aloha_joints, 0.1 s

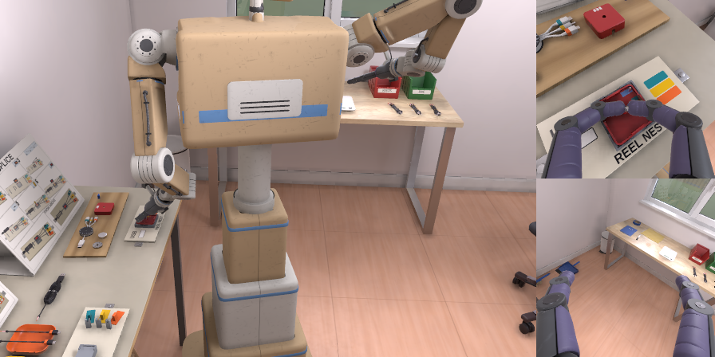R joints 30 132 -103 144 41 10 146, 269 -443 469, 88 23 -41, 34 -92 21, 126, tips 0 -74 146, 0 74 147. L joints -32 4 -25 85 50 -18 126, 185 339 30, 53 43 -73, 70 -71 8, 1, tips 0 10 129, 0 -8 130. Torso joints 722. Base. Camera -1309 254 1001, 85 -19 -49, -21 -98 3
[-0.563, 0.070, -0.442, 1.480, 0.870, -0.316, 2.205, 0.01, 0.000, 0.010, 0.129, 0.000, -0.008, 0.130, 0.528, 2.306, -1.800, 2.508, 0.713, 0.180, 2.542, 1.00, 0.000, -0.074, 0.146, 0.000, 0.074, 0.147, 0.722, 0.000, 0.000, 0.000]

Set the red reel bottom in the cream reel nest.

[-0.568, 0.076, -0.440, 1.491, 0.861, -0.322, 2.210, 0.05, 0.000, 0.014, 0.129, 0.000, -0.012, 0.130, 0.528, 2.306, -1.800, 2.509, 0.713, 0.180, 2.542, 1.00, 0.000, -0.074, 0.146, 0.000, 0.074, 0.147, 0.722, 0.000, 0.000, 0.000]
